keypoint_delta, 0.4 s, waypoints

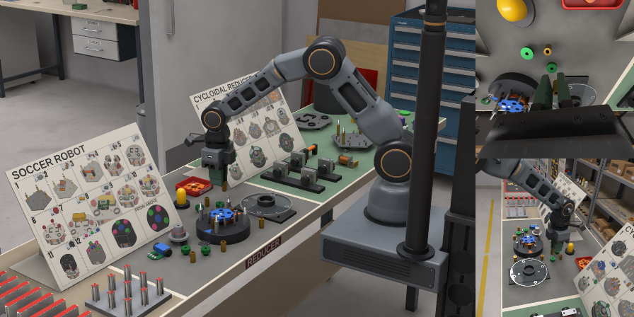R -67 812 1872, 0 100 0, 44 0 90, 12. Base. Camera 899, -1 37 93, 100 2 0

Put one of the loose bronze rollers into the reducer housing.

R477474400496499511510499489 B500500500
